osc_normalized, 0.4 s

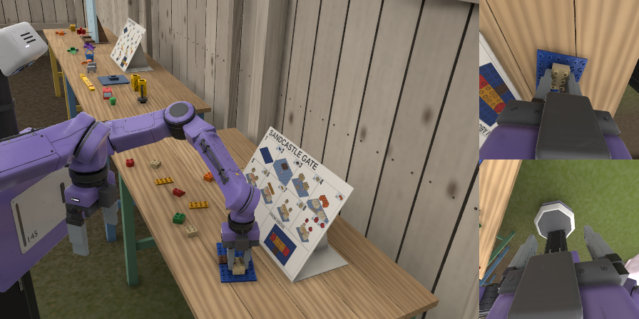R 341 -110 1011, 0 0 -100, 0 -100 0, 94. L 570 169 771, 0 0 -100, -91 -41 0, 30. Base. Camera 779 -699 1551, -22 86 -46, 96 28 6

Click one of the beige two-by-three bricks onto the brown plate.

[0.000, 0.000, 0.000, 0.000, 0.000, 0.000, -1.00, 0.001, 0.000, -0.024, 0.000, 0.000, 0.000, 0.57, 0.000, 0.000, 0.000]
